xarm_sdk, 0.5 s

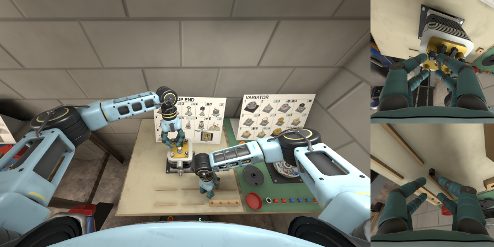R 256 -129 848, -20 -28 -94, 82 -58 0, 21, tips 18 -19 131, 19 19 131, -19 18 131, -19 -19 131. L 417 53 1022, -34 -7 -94, 27 -96 -2, 17, tips 19 16 131, 19 -17 131, -19 -14 130, -19 15 130. Base. Head 0 52. Camera 130 0 1527, 62 0 -79, 0 -100 0
right.set_servo_cartesian([255.7, -128.8, 847.8, -180.0, 19.9, 54.8])
right.set_gripper_position(162)
right.move_thumb(18.2, -18.6, 130.8)
right.move_index(18.6, 18.9, 131.3)
right.move_middle(-18.6, 18.1, 130.7)
right.move_ring(-18.6, -18.8, 130.9)
left.set_servo_cartesian([417.0, 52.8, 1021.6, -178.8, 20.1, 15.9])
left.set_gripper_position(129)
left.move_thumb(19.2, 16.3, 130.9)
left.move_index(18.6, -16.9, 131.1)
left.move_middle(-18.6, -14.3, 130.0)
left.move_ring(-18.6, 14.5, 130.0)
base.move(0.0, 0.0, 0.0)
head.move(-0.1, 51.6)

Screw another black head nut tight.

right.set_servo_cartesian([255.8, -129.1, 847.8, -180.0, 19.9, 54.8])
right.set_gripper_position(160)
right.move_index(18.6, 19.0, 131.2)
right.move_middle(-18.6, 17.7, 130.6)
right.move_ring(-18.6, -18.0, 130.9)
left.set_servo_cartesian([418.3, 49.8, 1022.1, -178.7, 20.1, 27.9])
left.set_gripper_position(64)
left.move_thumb(18.5, 12.2, 130.9)
left.move_index(18.6, -12.0, 131.1)
left.move_middle(-18.6, -13.0, 130.8)
left.move_ring(-18.6, 12.0, 130.9)
base.move(0.0, -0.1, 0.0)
